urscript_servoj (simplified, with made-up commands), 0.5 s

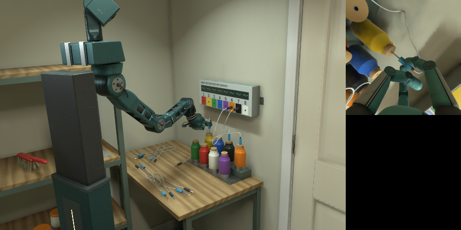R joints 4 41 67 -3 -87 8, 756 -69 235, 86 -19 -47, 46 -10 88, 19, tips 0 29 106, 11 6 151, -11 6 151. Torso joints 755. Base. Camera -727 -948 755, 77 59 -25, 60 -80 -5
servoj([0.0640, 0.7205, 1.1731, -0.0571, -1.5171, 0.1457])
rq_move(222)
set_thumb([0.000, 0.029, 0.106])
set_index([0.011, 0.006, 0.151])
set_middle([-0.011, 0.006, 0.151])
set_torso([0.755])
set_base([0.000, 0.000, 0.0000])

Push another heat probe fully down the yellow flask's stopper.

servoj([0.0646, 0.7161, 1.1657, -0.0569, -1.5058, 0.1459])
rq_move(231)
set_thumb([0.000, 0.029, 0.107])
set_index([-0.003, -0.001, 0.142])
set_middle([0.003, -0.002, 0.142])
set_base([0.000, 0.000, 0.0002])
